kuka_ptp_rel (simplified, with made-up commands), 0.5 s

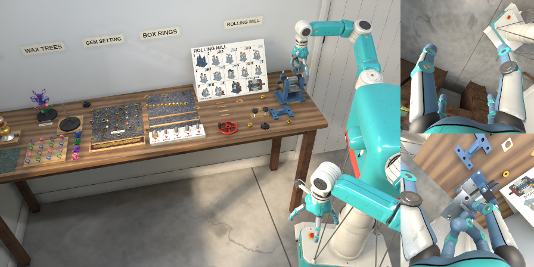R joints 90 112 -78 108 -69 95 -97, 334 -517 224, 0 1 -100, 39 -92 -1, 70, tips 0 -101 104, 12 0 123, 0 -17 79, -2 0 118. L joints 124 104 -108 117 -68 92 -57, 347 431 227, 1 0 -100, 0 -100 0, 126, tips 0 73 123, 73 0 123, 0 -73 123, -73 0 123. Torso joints 416. Base. Camera 578 1159 1252, 13 -73 -67, -99 -13 -5

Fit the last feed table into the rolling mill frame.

R: PTP_REL {A1 -6.19, A2 -5.35, A3 -3.08, A4 -17.74, A5 -3.01, A6 -4.97, A7 -10.74}
R: GRIP(69.4)
L: PTP_REL {A1 -0.01, A2 0.10, A3 0.00, A4 0.01, A5 -0.02, A6 0.01, A7 -0.07}
SET_base({forward 0.3, left 0.0, turn_left -0.03})
